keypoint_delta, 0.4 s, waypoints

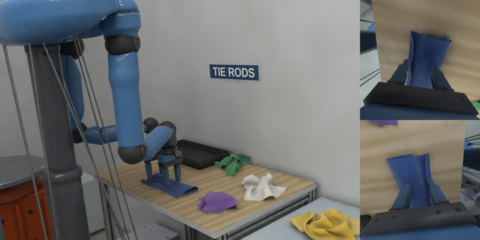R -92 633 1692, 0 100 0, -80 0 -59, 48. L -168 633 1790, 0 100 0, 80 0 60, 56. Base. Camera 1544, -2 22 98, 100 9 0

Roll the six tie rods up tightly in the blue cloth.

R484503488483499487519499514 L485502488475500481525499519 B500500500
